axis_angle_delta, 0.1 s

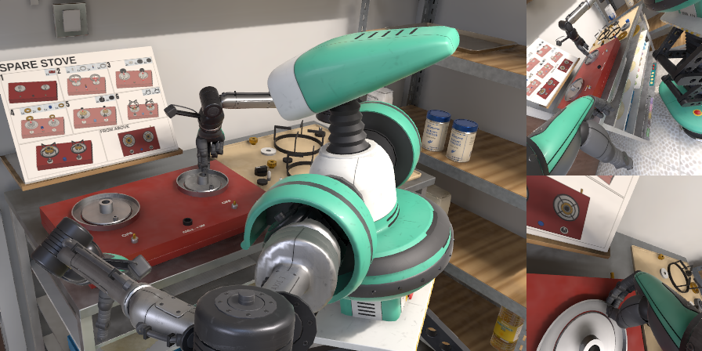R 542 -315 78, -11 19 -98, 49 -84 -22, 0, tips 15 38 124, 23 54 125, 6 54 125, -10 42 56, -22 41 51. L 357 304 117, 1 0 -100, -22 98 0, 90, tips 15 6 125, 21 -99 126, 4 -99 125, -12 -100 122, -28 -99 104. Base. Camera -122 857 729, 34 -83 -44, -91 -41 5

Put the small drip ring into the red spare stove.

right position: 0.0 0.0 0.0; gripper: 0.6; thumb: 0.0 -0.2 0.0; index: 0.0 0.5 0.0; middle: 0.0 0.2 0.0; ring: 0.0 0.0 0.0; little: 0.0 0.0 0.0
left position: 0.0 0.0 0.0; gripper: 9.0; thumb: 0.0 0.0 0.0; index: 0.0 0.0 0.0; middle: 0.0 0.0 0.0; ring: 0.0 0.0 0.0; little: 0.0 -0.1 0.0
base: 0.0 0.0 0.0
